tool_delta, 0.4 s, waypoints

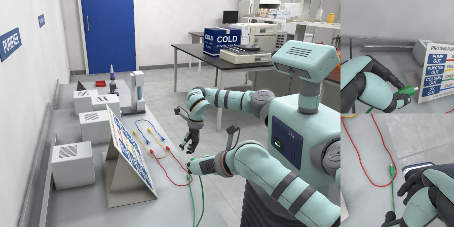R 61 566 933, -51 73 -46, 52 69 51, 19, tips 14 17 91, 14 60 91, 5 37 62. L 73 433 653, -10 51 85, 95 -22 24, 3, tips 13 -28 104, 14 -49 106, 5 -38 54. Base. Camera 1582, 0 39 92, 100 -1 0

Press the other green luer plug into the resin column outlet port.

R482525525477523508495t500504499i501493499m500500498 L498521503491498502497t501495498i501506498m500501501
